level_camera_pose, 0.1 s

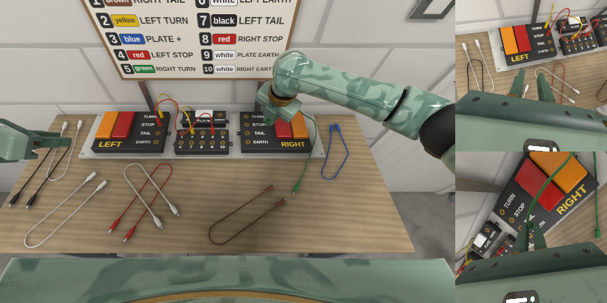R 130 478 424, -3 97 22, 79 16 -59, 11. L -395 390 284, 25 79 55, 91 0 -42, 26. Base. Head 0 57. Camera 605, 0 84 54, 100 0 0
R532620356497597522579516441011 L401597321525579555591500458026 B500500500 E500500

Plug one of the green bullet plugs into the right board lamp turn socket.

R528619361505595531585512449000
